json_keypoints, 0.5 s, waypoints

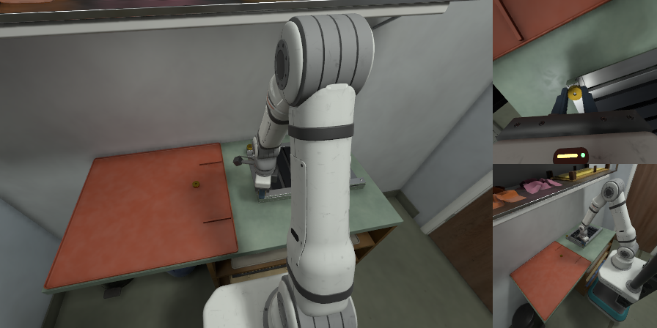R 455 -10 871, 0 0 -100, 95 -30 0, 25. Base. Camera 2 135 1519, 67 -13 -73, -19 -98 0
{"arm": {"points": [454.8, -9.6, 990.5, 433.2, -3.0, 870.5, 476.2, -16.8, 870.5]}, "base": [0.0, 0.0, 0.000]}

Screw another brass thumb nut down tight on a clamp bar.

{"arm": {"points": [454.5, -10.4, 990.6, 450.9, -1.1, 870.6, 457.4, -20.1, 870.6]}, "base": [-0.2, 0.0, 0.000]}
